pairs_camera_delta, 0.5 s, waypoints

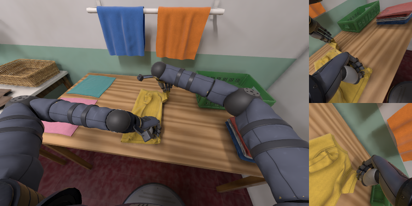R 65 -79 648, 26 68 69, 8 -73 68, 0, tips 16 43 123, 21 56 125, 4 55 124, -12 52 122, -27 54 109. L 5 154 485, 21 78 59, -63 56 -53, 0, tips 16 -42 122, 21 -57 125, 4 -56 124, -13 -53 122, -28 -55 109. Base. Head 8 45. Camera 501, 0 -71 -71

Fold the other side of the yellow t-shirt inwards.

R: position x=-62 y=+4 z=+13 rotation rx=+0.4 ry=+1.3 rz=-16.3 thumb thumb_x=+1 thumb_y=+8 thumb_z=-3 index index_x=-1 index_y=-5 index_z=-2 middle middle_x=+0 middle_y=-2 middle_z=-1 ring ring_x=+0 ring_y=+0 ring_z=+0 little little_x=+0 little_y=+0 little_z=+0 | L: position x=-23 y=+3 z=+4 rotation rx=-7.5 ry=+3.7 rz=-9.6 thumb thumb_x=+0 thumb_y=-7 thumb_z=-2 index index_x=+0 index_y=+6 index_z=-2 middle middle_x=+0 middle_y=+1 middle_z=-1 ring ring_x=+0 ring_y=+0 ring_z=+0 little little_x=+0 little_y=-1 little_z=+0 | base forward=+0 left=+0 turn_left=+0.0
